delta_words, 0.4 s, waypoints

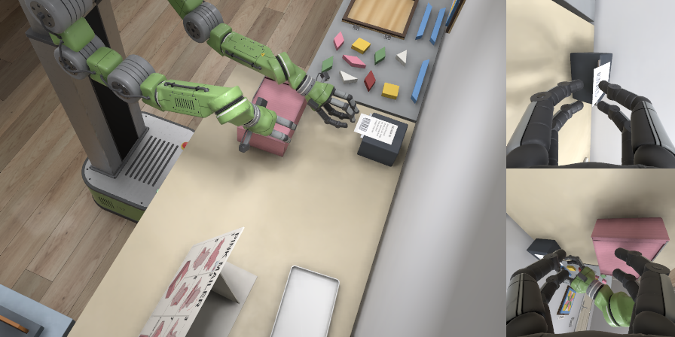R 86 1022 770, 48 81 35, -82 26 52, 72, tips 19 -44 146, 18 44 146, -18 44 147, -18 -44 147. L 314 1097 874, 83 42 -36, 39 -91 -17, 22, tips 18 19 147, 18 -19 146, -18 -19 146, -18 19 146. Base. Camera 1179, 2 85 53, 100 -2 0

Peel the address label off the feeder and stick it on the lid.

R right 0 open 1t500500500i500500500m500501500r500500500 L right 31 down 4 near 14 tipaway 0 close 1t500500500i500500500m500500500
